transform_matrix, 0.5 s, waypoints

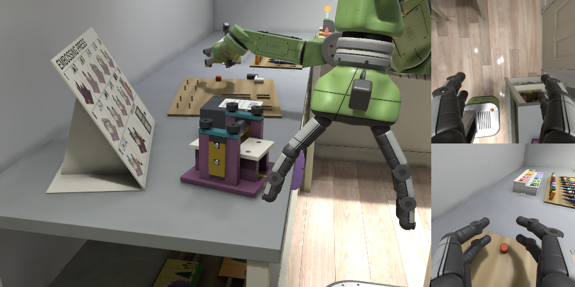R 629 -512 887, 43 -81 -40, -89 -46 -1, 45, tips 18 -31 146, 18 31 146, -18 32 147, -18 -31 147. L 246 628 970, 8 23 -97, 99 -7 7, 126, tips 18 74 147, 18 -74 147, -18 -74 147, -18 74 147. Base. Camera 276 1134 1229, 20 -91 -36, -98 -22 0
right matrix: 0.183 -0.886 0.426 0.629 -0.361 -0.463 -0.809 -0.512 0.914 -0.005 -0.405 0.887; gripper: 0.045; thumb: 0.018 -0.031 0.146; index: 0.018 0.031 0.146; middle: -0.018 0.032 0.147; ring: -0.018 -0.031 0.147
left matrix: 0.053 0.995 0.085 0.246 0.970 -0.072 0.232 0.628 0.237 0.070 -0.969 0.970; gripper: 0.126; thumb: 0.018 0.074 0.147; index: 0.018 -0.074 0.147; middle: -0.018 -0.074 0.147; ring: -0.018 0.074 0.147
base: 0.000 0.000 0.000

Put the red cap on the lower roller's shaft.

right matrix: 0.183 -0.886 0.426 0.630 -0.345 -0.464 -0.816 -0.517 0.920 0.002 -0.391 0.883; gripper: 0.046; thumb: 0.018 -0.030 0.146
left matrix: 0.053 0.995 0.085 0.246 0.970 -0.071 0.232 0.628 0.237 0.070 -0.969 0.970
